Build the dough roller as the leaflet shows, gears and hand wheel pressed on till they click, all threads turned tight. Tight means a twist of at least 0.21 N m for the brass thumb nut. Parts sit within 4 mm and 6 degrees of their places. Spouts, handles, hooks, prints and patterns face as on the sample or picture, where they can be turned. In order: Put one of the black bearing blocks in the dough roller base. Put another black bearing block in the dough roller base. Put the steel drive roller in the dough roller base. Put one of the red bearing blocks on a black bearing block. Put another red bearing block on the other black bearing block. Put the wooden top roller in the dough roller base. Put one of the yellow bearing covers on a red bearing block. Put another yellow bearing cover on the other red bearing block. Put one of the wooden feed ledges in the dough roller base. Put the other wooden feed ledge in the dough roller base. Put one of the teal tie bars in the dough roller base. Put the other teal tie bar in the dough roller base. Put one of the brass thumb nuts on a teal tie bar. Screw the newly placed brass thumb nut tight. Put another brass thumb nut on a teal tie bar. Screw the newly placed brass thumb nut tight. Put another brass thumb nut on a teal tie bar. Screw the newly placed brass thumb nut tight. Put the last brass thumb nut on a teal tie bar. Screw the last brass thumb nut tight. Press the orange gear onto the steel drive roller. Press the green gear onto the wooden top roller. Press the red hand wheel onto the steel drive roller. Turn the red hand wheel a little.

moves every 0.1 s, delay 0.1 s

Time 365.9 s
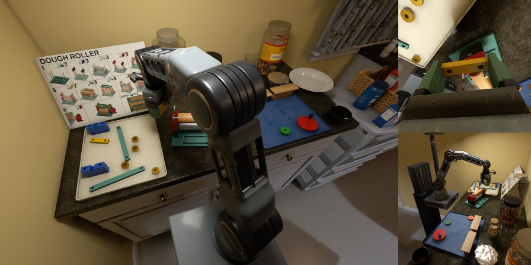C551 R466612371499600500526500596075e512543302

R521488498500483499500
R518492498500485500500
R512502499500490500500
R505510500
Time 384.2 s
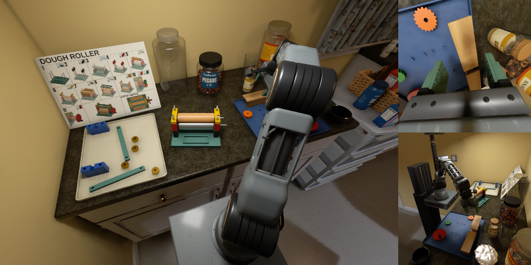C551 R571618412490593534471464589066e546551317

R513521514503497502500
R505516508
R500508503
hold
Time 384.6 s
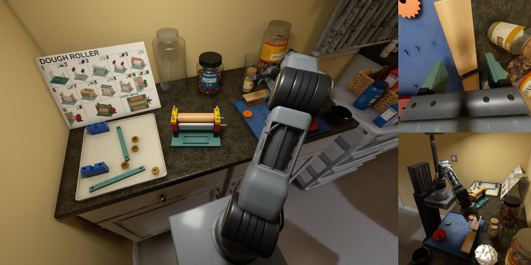C551 R576626417487592537468461586066e551558324

hold
hold
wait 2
R499506502
R498512505
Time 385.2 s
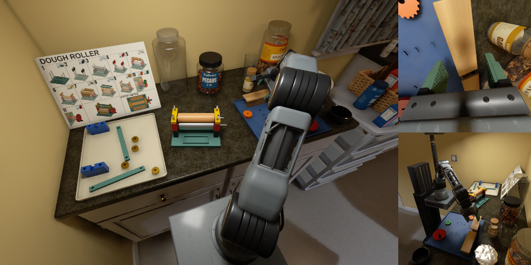C551 R576627418487592537468461586066e551558325

R497518508
R496521508
R497518507
R498513505
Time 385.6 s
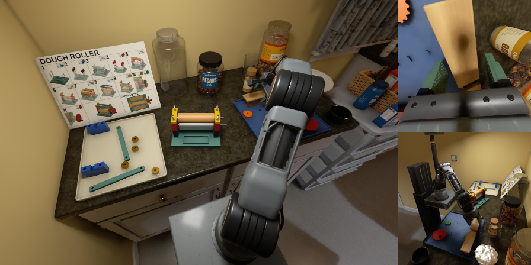C551 R575634420487592537468461586066e552561327

R500507503
R500502501
hold
R500499499500500500460
R500500500500500500460
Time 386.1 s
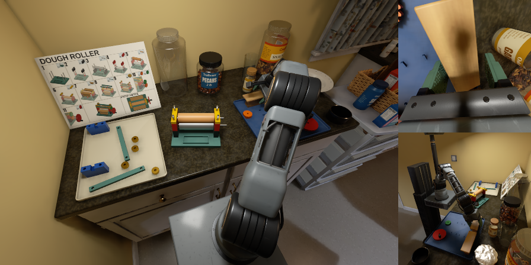C551 R575637422487592537468461586066e552563329

R500500500500500500460
R500500500500500500460
R500500500500500500460
R500500500500500500490
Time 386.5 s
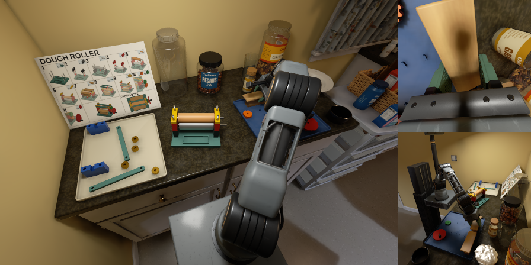C551 R575637422487592537468461586049e552563329

R500500500500500500490
R500500500500500500490
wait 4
R499492499
R497482497
R491469492500501500500
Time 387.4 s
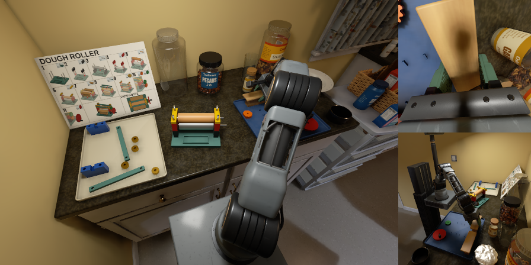C551 R574635421487592537468461586048e552563329

R484461486501502501500
R479455481501503501500
R476454478501503501500
R475455477501503500500
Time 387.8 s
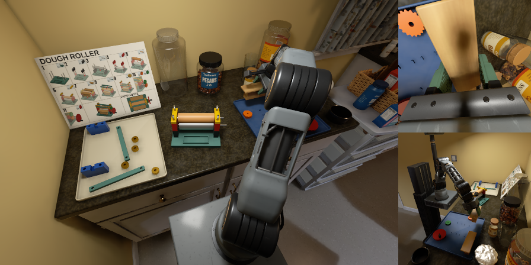C551 R567618415487591539472459587048e547553320

R473457475501504500500
R469462472502504501500
R465470469502504501500
R462480466502505501500
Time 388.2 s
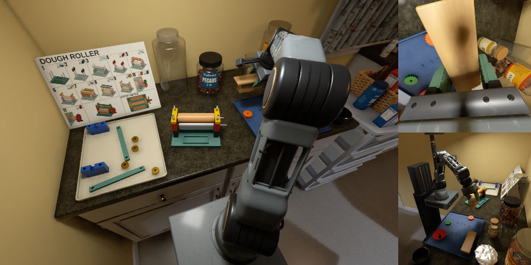C551 R555601403489590542477456587048e539542305

R459489463502506501500
R458495462502506501500
R459498462502505501500
R459500462502505501500
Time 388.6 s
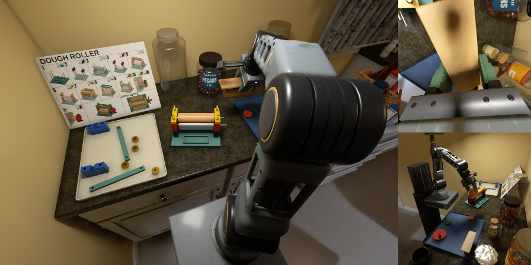C551 R538597387492588546485453587048e531536285

R458500462502505501500
R458499462502506500500
R458499462502506500500
R458501463502505501500
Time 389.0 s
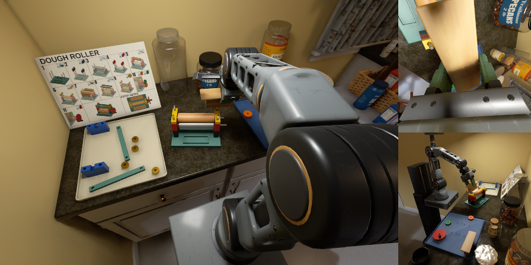C551 R520597371496587550493450586048e530535266

R460505464502505501500
R465517468502505500500
R471532474502504500500
R482546485
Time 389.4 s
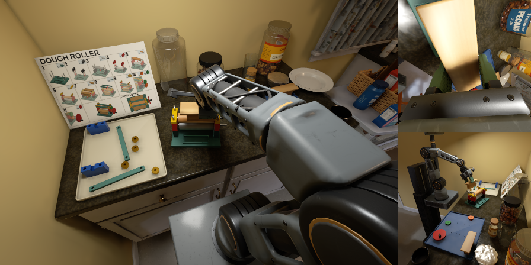C551 R504602356500584553499447584048e537538256

R492552494
R498548500
R500539503
R501527506
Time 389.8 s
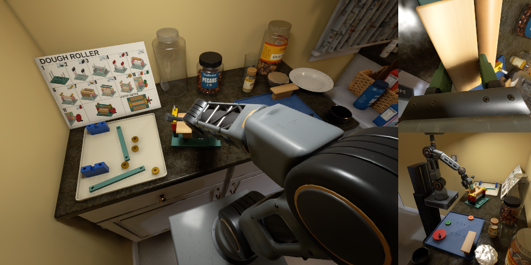C551 R501622354500584554500446584048e535536263

R500517507
R500508505
hold
hold
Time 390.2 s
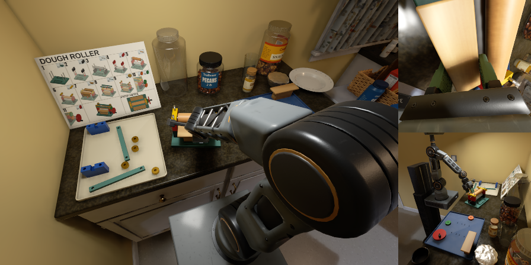C551 R501629357500584554500446584048e531535270

hold
hold
R500501501
R500503502499500500500
R499505502
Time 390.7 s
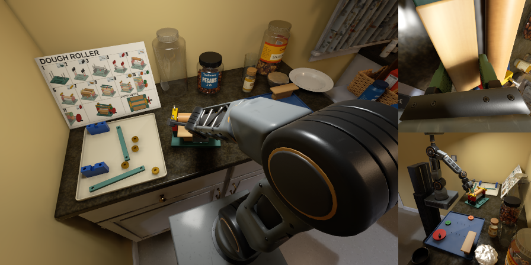C551 R501629357500584554500446584048e531535271

R500506502498501500500
R500505501
R500505501498500501500
R500505501
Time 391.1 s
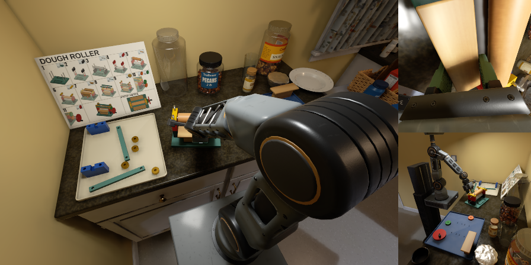C551 R501632358501586552501448586048e529535273

R500505500499500500500
R500503500
hold
hold
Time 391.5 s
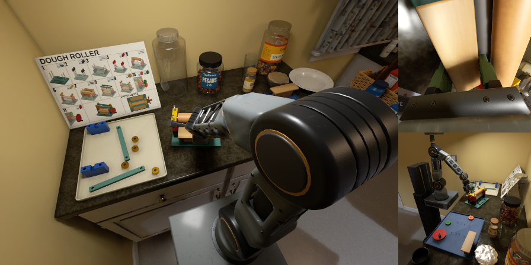C551 R501634358500586551501449586048e528535275

hold
R500500499500500500510
R500500499500500500505
hold
hold
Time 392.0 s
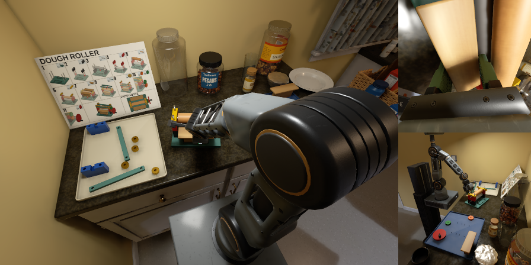C551 R501634358500586551501449586053e529535275

hold
R500500500
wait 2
R500493496
R500485492
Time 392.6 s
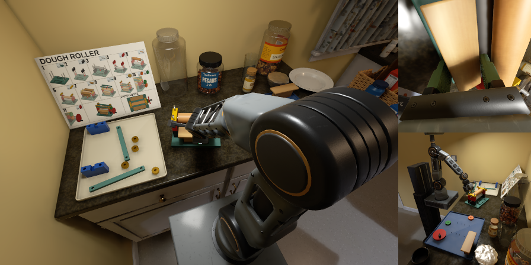C551 R501633358500586550501450586053e529535275

R502477489499501500500
R504472490499503500500
R510467499497508501500
R517465508496513501513
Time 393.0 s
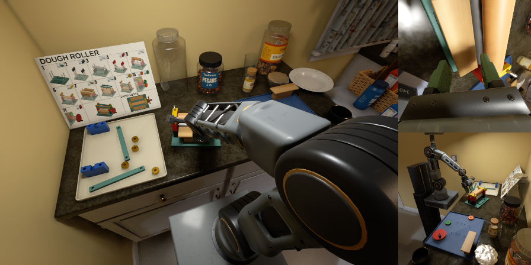C551 R502623354502587550504450587053e533536266

R522465515495516502500
R524468516494517502500
R525476516494518502500
R525484516495518503500
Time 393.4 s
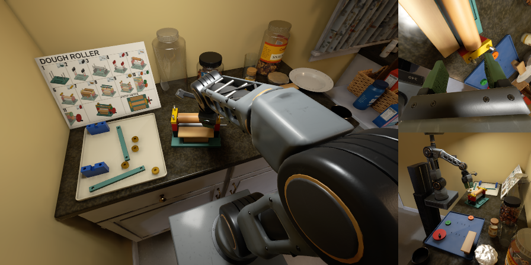C551 R511608359510591541526458587066e533536263

R524492516496518503500
R524497515496518503500
R524500515495518503500
R524501516496518504500
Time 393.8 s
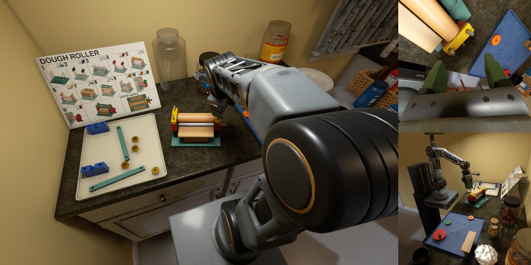C551 R522605366515594531551466579066e530535270

R524501516496518505500
R523500515497518505500
R523500515497518504500
R523500516497518504500
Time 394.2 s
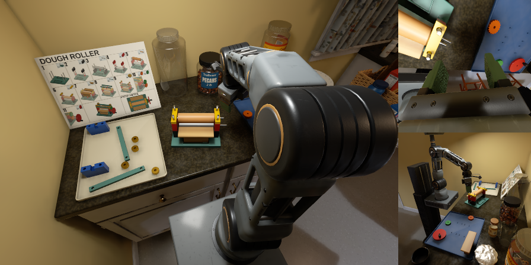C551 R532605372515597521572475564066e529535279

R523501516498518505500
R523501516498518506500
R523500516499518506500
R522500516499518505500
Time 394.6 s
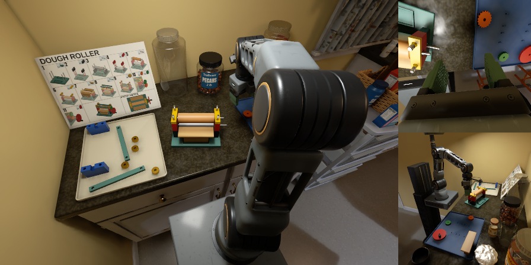C551 R542605380511598514589484543066e530537290

R522500516499517505500
R523500516500517506500
R523500516500518506500
R522500516500518506500
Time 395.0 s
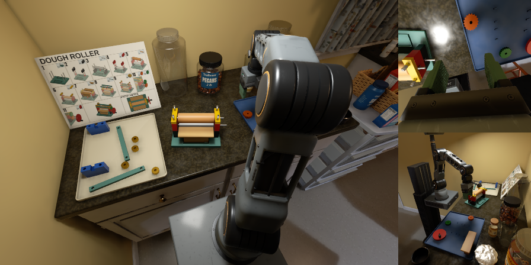C551 R552605386506599511598493518066e534539299

R522501517501518506500
R523501517502518505500
R523500517502518505500
R522500517502517506500
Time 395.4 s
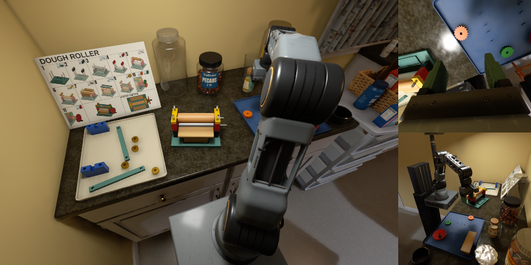C551 R561606394500599511600501491066e539543307

R522500517502517506500
R523500517503518505500
R523500518504518504500
R523502518504518505500
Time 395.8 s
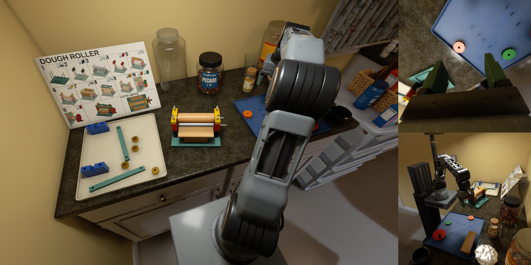C551 R572605402495599516592511462066e546549315

R523504518504518505500
R523507518504518504500
R523510517505518503500
R524513518505518503500
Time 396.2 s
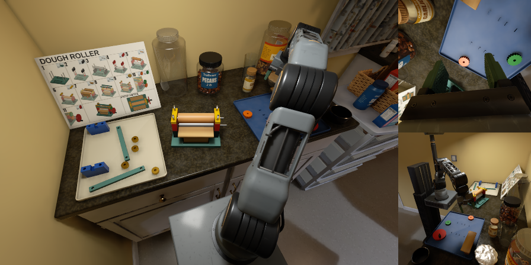C551 R581607409493597523580519442066e550554320

R524515518505517503500
R524516518505517503500
R524516517506518503500
R524517517506518502500
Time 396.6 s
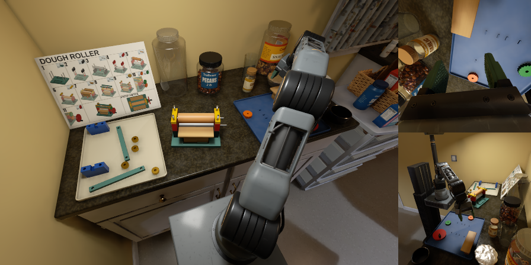C551 R592614417496595531561527425066e555561325

R524517518506518502500
R524516518506518501500
R522515516506516501500
R518514513505513500500
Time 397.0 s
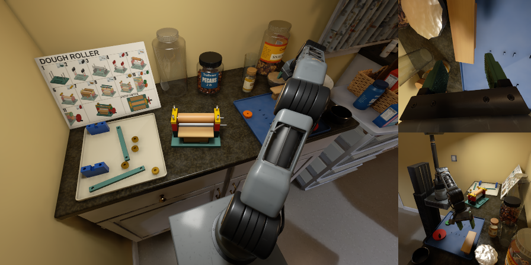C551 R602621424503592540538536415066e560569330

R510513510503508500500
R504512508501504500500
R501507504
R500503501
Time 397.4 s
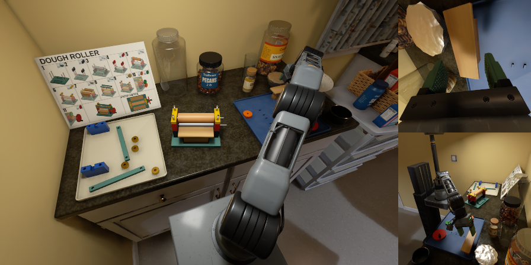C551 R606626429507590542528539412066e562575333

hold
hold
R499505502
R498511504
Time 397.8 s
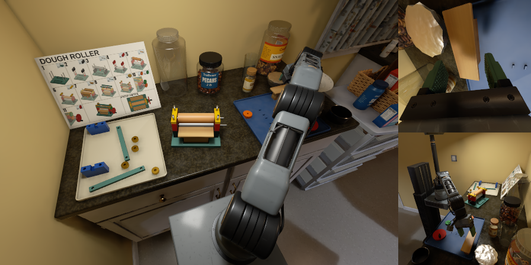C551 R606627429507590542529539412066e563575333

R497518507501500500500
R497521508
R497518507
R498513505
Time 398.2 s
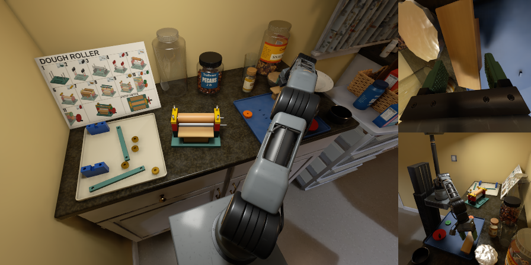C551 R605635432507590543529540413066e563579335

R499506502
hold
R500500500
R500500500500500499460
R500500500500500500460
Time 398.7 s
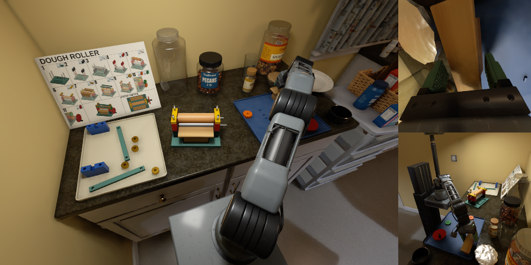C551 R604637433507590543529540413066e563581337

R500499500500500500460
R501500500
hold
R500500500500500500460
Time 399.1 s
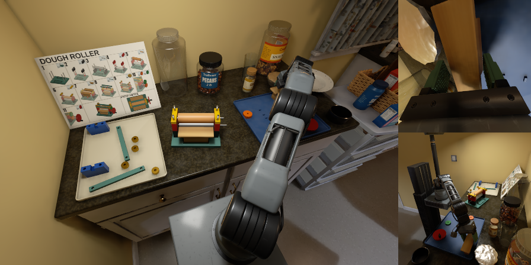C551 R604637433507590543529540413052e563581337

R500500500500500500460
R500500500500500500490
R500500500500500500490
R500500500500500500490
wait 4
R499492500
R497483499500498500500
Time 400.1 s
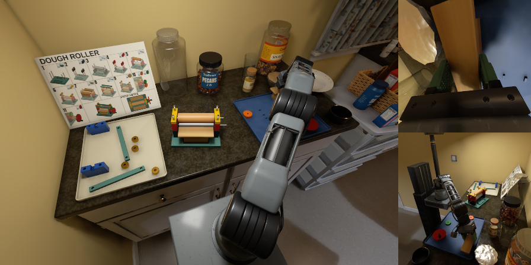C551 R604637432507590543529539413048e563581337

R491476497500493500500
R484473494501489500500
R478472492501485500500
R475470491501482501500
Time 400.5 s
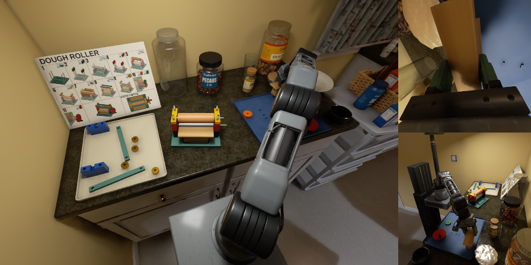C551 R599627431502590544539540417048e561575334

R474471491501480501500
R474471491501480501500
R473471490500481501500
R473471490500481501500
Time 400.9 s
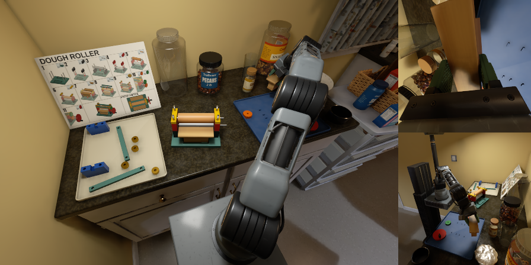C551 R588614427488589544561542432048e558566329

R473474491501480501500
R474478490501480501500
R474484490500481501500
R474489490500481501500
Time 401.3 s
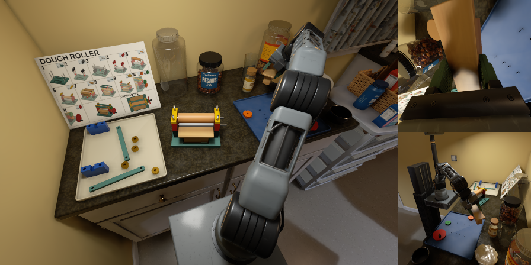C551 R577604422475588539577543453048e554561326

R474494490501481501500
R474497489501481501500
R474498489500481501500
R474499489500481501500
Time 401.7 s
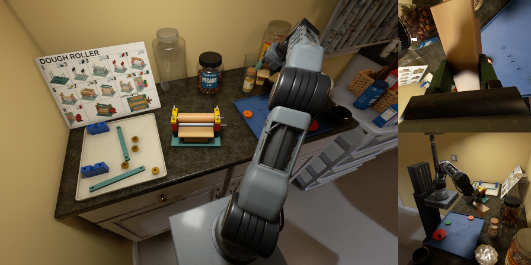C551 R565602418464588531587544477048e552558324

R474500489500481502500
R475500489500481502500
R475500489500480501500
R474499489500480501500
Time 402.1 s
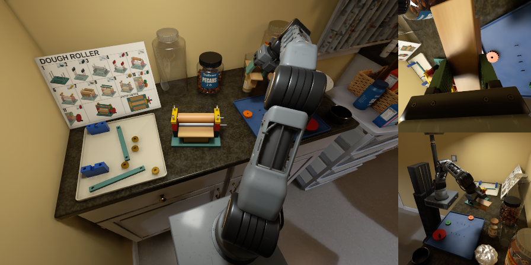C551 R553602412454587517589546506048e548557324

R475499488499481501500
R475500488499481501500
R475500488500481501500
R475499489500481501500
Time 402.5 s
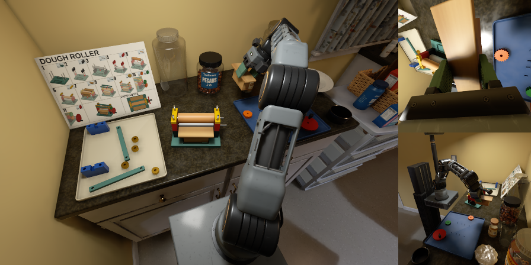C551 R543602408450586505584547528048e545556325

R476499489499481501500
R476499489499481501500
R476500488499481501500
R476501488499481501500
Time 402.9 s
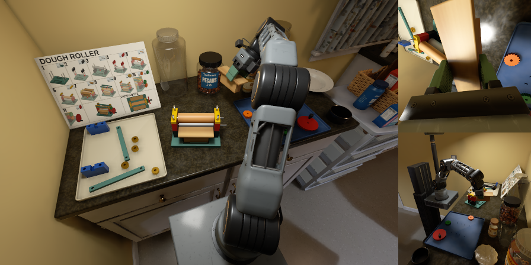C551 R533602403450586489572548550048e541556326

R476504488499481501500
R476507489499480501500
R477511489499480501500
R477515489499481501500
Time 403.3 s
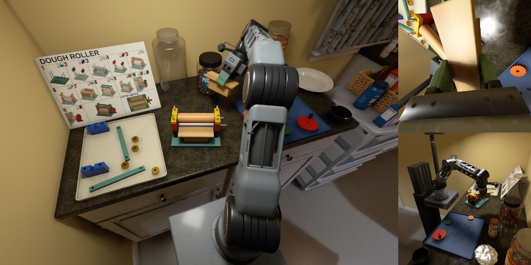C551 R522604398454585474554550568048e537557327

R477519488499481501500
R477521488499481501500
R477522489499481501500
R478522490499481500500
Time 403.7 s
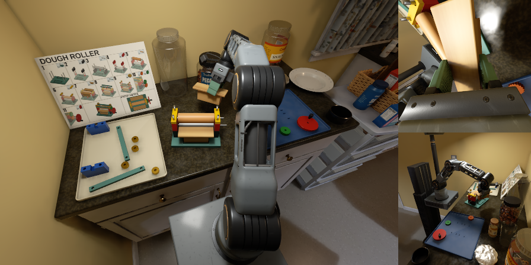C551 R512613393463584460532552580048e531558329

R478521489499481500500
R478521489499482501500
R481520490499484501500
R485518490499488500500
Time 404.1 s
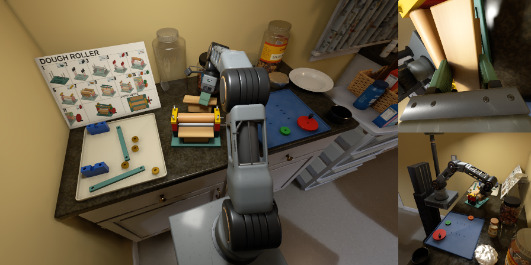C551 R503622388475583450508553584048e525561331

R492515490500493500500
R497512490500497500500
R499507494
hold
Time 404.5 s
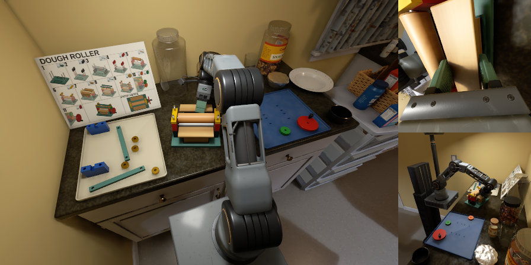C551 R500629384480583448500554584048e521561331

hold
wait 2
R501501499
R501503499
R501505499501500500500
